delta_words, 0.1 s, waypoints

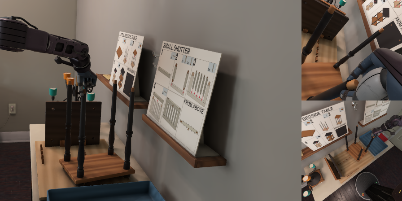R -239 295 1281, 0 100 -1, 23 1 97, 6, tips 12 26 104, 13 53 106, 6 37 56, -8 33 50, -18 33 45. Base. Camera 707, 2 23 97, 100 -9 0

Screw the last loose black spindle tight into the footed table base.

R right 1 cw 23 close 6t502511497i502487496m500500499r500501499l500501499 B500500500
